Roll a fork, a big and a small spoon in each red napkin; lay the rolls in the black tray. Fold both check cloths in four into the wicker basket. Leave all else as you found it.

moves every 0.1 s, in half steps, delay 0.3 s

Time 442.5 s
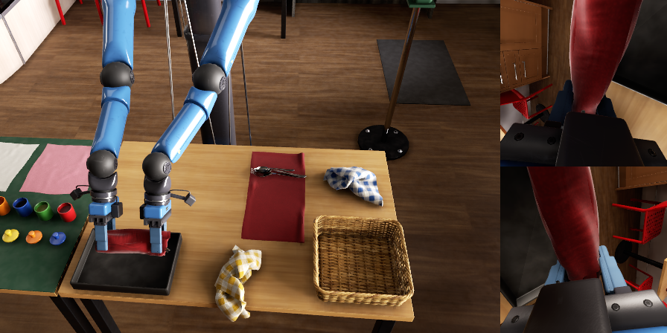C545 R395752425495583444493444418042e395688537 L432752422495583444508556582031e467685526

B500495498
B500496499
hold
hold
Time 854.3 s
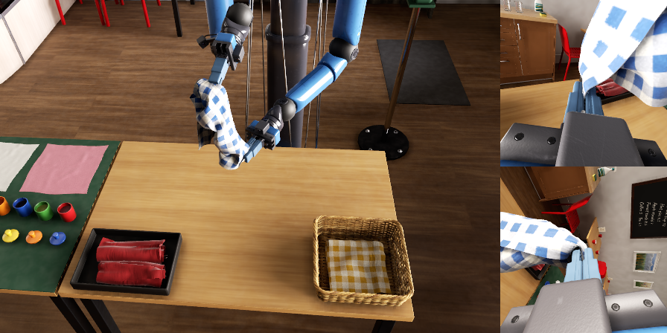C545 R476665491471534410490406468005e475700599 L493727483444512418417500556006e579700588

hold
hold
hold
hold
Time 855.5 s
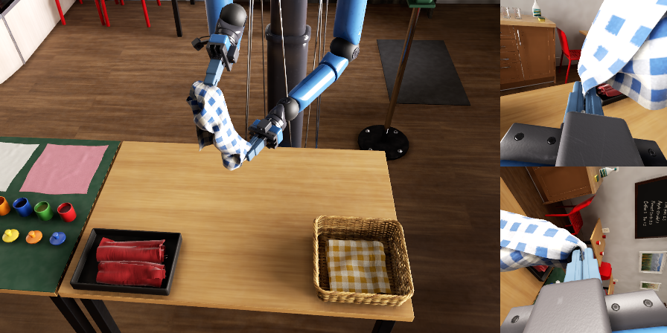C545 R472666490475536410484407467005e475700600 L495724483442510419419507558006e580700589

R464528494502498475500 L521462495483510479500
R472530494502498475500 L521464495482506478500
R481530496503498477500 L519462495482506476500
R487532497503498477500 L518460496482506476500
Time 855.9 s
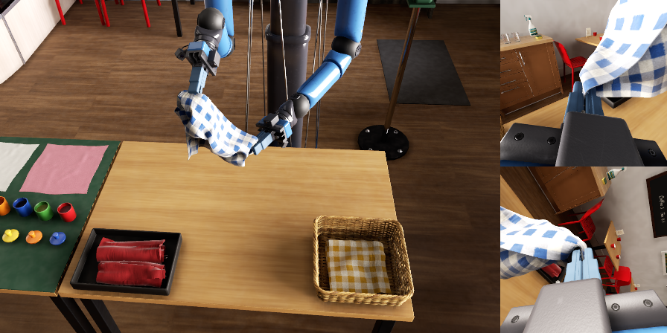C545 R461672489484541410468412465005e473700602 L500716482438506422426527561006e582700592

R496536499503498477500 L518460496482506476500
R502540500503498477500 L515460494483506473500
R508544500503498477500 L515460494483504473500
R514546499503496477500 L515460494483502473500
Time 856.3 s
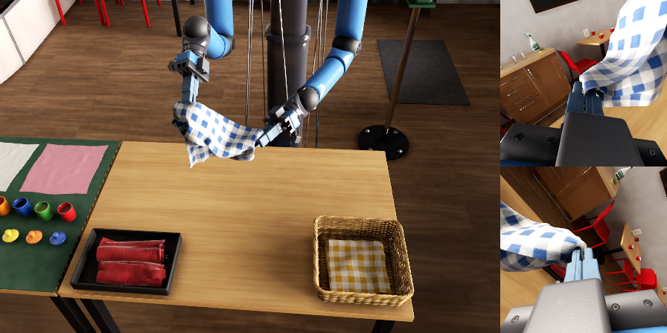C545 R458680488495545411451421463005e472700605 L505707480435507425438552559006e582700594

R518550498503496477500 L513458495485502473500
R519554495503498477510 L513456493485502473500
R521556495503498477508 L512458491485500473500
R522556497503496477521 L510458491487500472500
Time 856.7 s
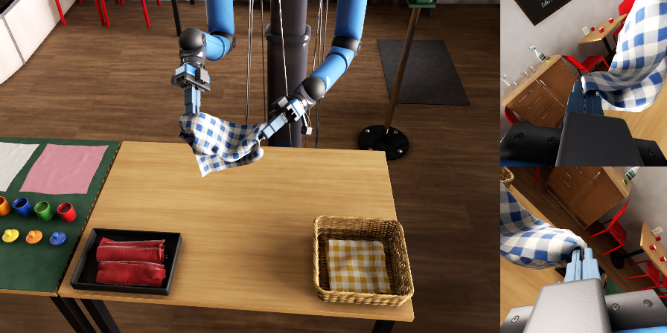C545 R460689488504546412440430461005e473700608 L507699479435511425450568553006e582700594

R520556497503496477500 L509460494487498472500
R516556498503498477529 L509460494487498472500
R514554499502498475500 L507460494487496472500
R513552501502496475526 L505460495489496472500
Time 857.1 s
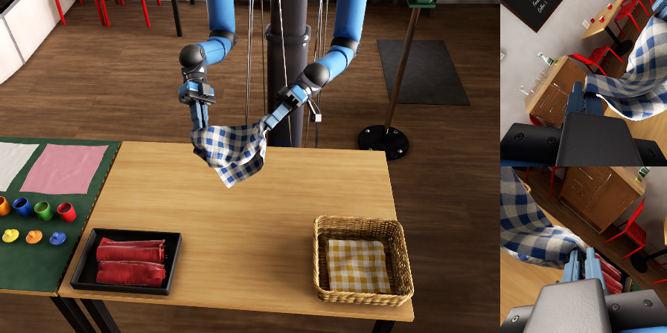C545 R465704486516546413428444458015e474700612 L510689477438517423469584544006e581700591

R510554508504496474500 L503462495490496474500
R509556512504496474504 L501460494490494476500
R511554518503496477500 L501462494490492478500
R510552524503498477504 L501462496492490477500
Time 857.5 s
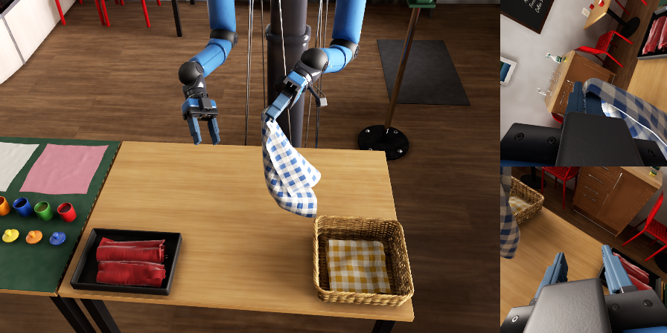C545 R468716487527543414420461455051e475700613 L512680476445522420487593535006e578700587

R511550528503498477500 L501466496494490477500
R511548528503498479504 L501470496495490479500
R512542524502498481500 L501478498495488481500
R511536522502498483504 L500484498497488480500
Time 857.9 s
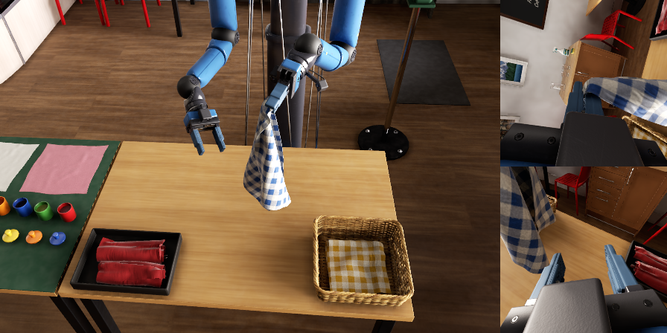C545 R470728492536539415415477453060e476700616 L512672474455526415502596528006e575700581

R511532522503498485500 L500486498499486480500
R513530521501498487504 L500488498501486479500
R513528520502498489500 L498492499502484481500
R513524520502498489504 L498494499502484481500
